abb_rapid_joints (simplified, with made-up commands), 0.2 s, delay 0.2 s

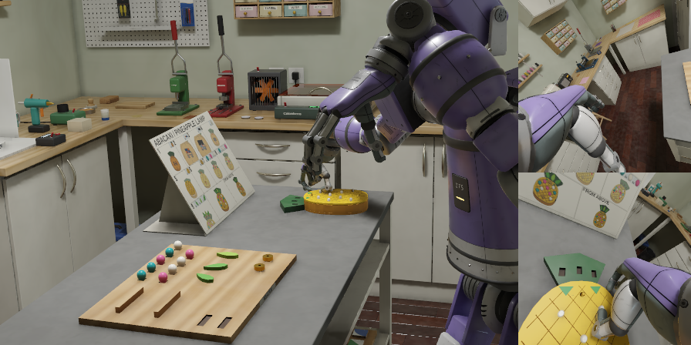R joints -17 51 84 37 45 -62 -26, -20 -798 892, -8 15 -99, 42 -89 -17, 23, tips 17 20 107, 17 71 108, 6 45 63, -11 43 56. L joints 89 52 -34 119 70 -113 48, 427 235 1281, 0 0 -100, -100 0 0, 96, tips 15 12 123, 21 -106 124, 4 -106 125, -13 -107 122. Torso joints 519. Base. Camera 954 1235 1569, -35 -90 -26, -93 37 -4
T_ROB_R: MoveAbsJ [-17.0,51.4,83.7,37.4,45.3,-62.1,-25.8], v10, fine, tool0;
T_ROB_R: g_MoveTo 22.6;
T_ROB_R: Set_thumb [16.6,20.4,107.1];
T_ROB_R: Set_index [16.9,71.2,107.7];
T_ROB_R: Set_middle [6.3,44.8,63.1];
T_ROB_R: Set_ring [-10.8,43.5,55.8];
T_ROB_L: MoveAbsJ [89.4,52.4,-33.9,119.0,69.8,-113.5,47.9], v10, fine, tool0;
T_ROB_L: g_MoveTo 96.0;
T_ROB_L: Set_thumb [15.1,12.0,123.1];
T_ROB_L: Set_index [21.1,-105.7,124.2];
T_ROB_L: Set_middle [4.0,-106.2,125.3];
T_ROB_L: Set_ring [-12.5,-106.9,121.5];
Set_torso [519.2];
Set_base [0.0,0.0,0.0];

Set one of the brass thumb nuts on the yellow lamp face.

T_ROB_R: MoveAbsJ [-16.9,51.5,83.7,37.3,45.2,-62.0,-25.8], v10, fine, tool0;
T_ROB_R: g_MoveTo 30.0;
T_ROB_R: Set_thumb [15.5,15.3,107.1];
T_ROB_R: Set_index [15.7,78.3,107.7];
T_ROB_R: Set_middle [6.3,42.8,70.2];
T_ROB_R: Set_ring [-9.8,40.4,61.8];
Set_base [-0.1,-0.2,0.0];
